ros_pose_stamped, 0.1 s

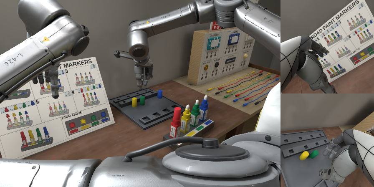R 715 -175 148, -1 -1 -100, 57 -82 0, 35, tips 14 25 134, 26 76 135, 7 77 135, -11 43 71. L 635 228 274, 0 0 -100, -100 0 0, 104, tips 9 10 133, 25 -112 135, 7 -113 135, -11 -113 131. Base. Camera 41 371 530, 70 -56 -44, -61 -79 3
right_pose: {position: {x: 0.7154, y: -0.1747, z: 0.1477}, orientation: {x: 0.955, y: 0.298, z: -0.008, w: 0.004}}
right_gripper: {position: 0.0351}
right_thumb: {thumb_x: 0.0144, thumb_y: 0.0250, thumb_z: 0.1338}
right_index: {index_x: 0.0261, index_y: 0.0760, index_z: 0.1351}
right_middle: {middle_x: 0.0071, middle_y: 0.0765, middle_z: 0.1349}
right_ring: {ring_x: -0.0107, ring_y: 0.0435, ring_z: 0.0714}
left_pose: {position: {x: 0.6350, y: 0.2285, z: 0.2740}, orientation: {x: 0.707, y: -0.707, z: 0.000, w: 0.001}}
left_gripper: {position: 0.1037}
left_thumb: {thumb_x: 0.0088, thumb_y: 0.0099, thumb_z: 0.1331}
left_index: {index_x: 0.0249, index_y: -0.1125, index_z: 0.1348}
left_middle: {middle_x: 0.0065, middle_y: -0.1126, middle_z: 0.1353}
left_ring: {ring_x: -0.0114, ring_y: -0.1133, ring_z: 0.1313}
base: {forward: 0.0000, left: 0.0000, turn_left: 0.000}

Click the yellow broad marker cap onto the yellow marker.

right_pose: {position: {x: 0.7582, y: -0.1809, z: 0.1217}, orientation: {x: 0.928, y: 0.372, z: 0.000, w: 0.002}}
right_gripper: {position: 0.0352}
right_thumb: {thumb_x: 0.0139, thumb_y: 0.0249, thumb_z: 0.1338}
right_middle: {middle_x: 0.0071, middle_y: 0.0766, middle_z: 0.1348}
right_ring: {ring_x: -0.0108, ring_y: 0.0432, ring_z: 0.0706}
left_pose: {position: {x: 0.6351, y: 0.2286, z: 0.2739}, orientation: {x: 0.707, y: -0.707, z: -0.001, w: 0.000}}
base: {forward: 0.0000, left: 0.0001, turn_left: 0.000}
